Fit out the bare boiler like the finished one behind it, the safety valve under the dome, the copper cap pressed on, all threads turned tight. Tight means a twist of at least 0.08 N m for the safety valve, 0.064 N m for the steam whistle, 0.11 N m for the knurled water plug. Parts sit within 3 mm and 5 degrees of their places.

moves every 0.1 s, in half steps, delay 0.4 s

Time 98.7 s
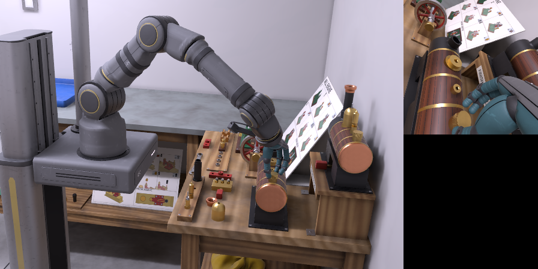C520 R551621518501600499563500577029t513518604i520560605m506560605e475540536

hold
hold
hold
Rt500503500i500497500m500497500
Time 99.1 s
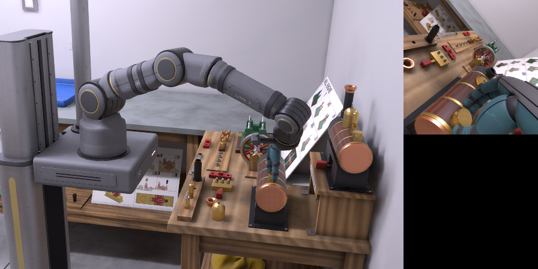C520 R551621518500600500501500600028t513519604i520560605m506560605e486558528

Rt500504500i500496500m500496500
Rt500504500i500496500m500496500
Rt500499500i500496500m500496500
Ri500496500m500496500
Ri500496500m500496500
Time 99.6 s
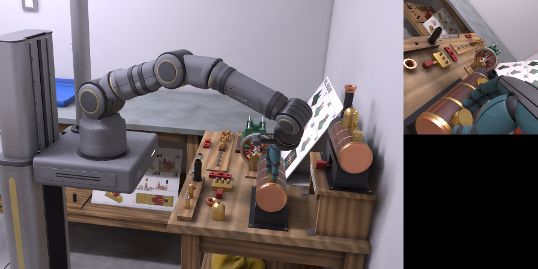C520 R550621518500600500500500600025t513521604i520558605m506558605e487559528

Ri500496500m500501500
Rt500508499i499498499m500497499
Rt501519494i498493497m499492496
Rt502526491i498488496m499488495
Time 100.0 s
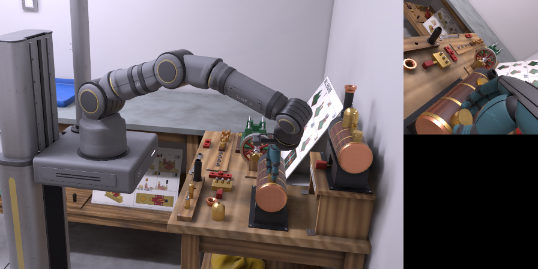C520 R550621518500600500500500600021t513520604i520554605m506554605e487559528

R500498500500508500500i498488496
R502498502500532500500t502519493i498489496m500490496e485466512
R502498500500558500500
R502498500500576500500t503521493
R502498500500582500500t505524491i498489496m499488495
